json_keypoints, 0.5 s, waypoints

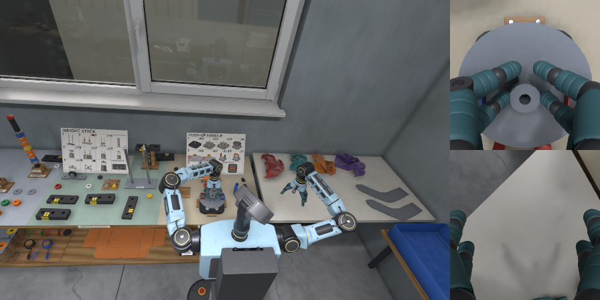R 378 -382 207, -1 0 -100, 65 76 -1, 112, tips 19 -66 131, 19 66 131, -19 66 131, -19 -66 131. L 461 79 88, -25 1 -97, 2 100 0, 10, tips 19 15 129, 19 -11 128, -19 -23 131, -19 24 131. Base. Camera -457 186 1236, 76 -12 -64, -7 -99 10
{"right": {"points": [378.9, -381.7, 326.7, 335.7, -432.2, 207.0, 420.8, -331.7, 206.3], "thumb": [18.6, -65.9, 131.1], "index": [18.6, 65.8, 131.2], "middle": [-18.6, 65.8, 131.2], "ring": [-18.6, -65.8, 131.2]}, "left": {"points": [490.9, 78.5, 204.2, 461.5, 94.5, 88.0, 460.9, 64.1, 88.0], "thumb": [18.6, 15.3, 128.9], "index": [18.6, -11.3, 127.6], "middle": [-18.6, -23.3, 131.0], "ring": [-18.6, 23.6, 131.0]}, "base": [0.0, 0.0, 0.000]}

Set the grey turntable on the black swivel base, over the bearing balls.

{"right": {"points": [378.8, -381.5, 326.8, 335.5, -432.1, 207.2, 420.6, -331.5, 206.4], "thumb": [18.6, -65.8, 131.2], "index": [18.6, 65.7, 131.2], "middle": [-18.6, 65.7, 131.2], "ring": [-18.6, -65.7, 131.2]}, "left": {"points": [490.8, 78.1, 186.9, 461.5, 93.9, 70.6, 460.9, 63.7, 70.6], "index": [18.6, -10.5, 126.9], "middle": [-18.6, -10.2, 126.6], "ring": [-18.6, 10.4, 126.6]}}
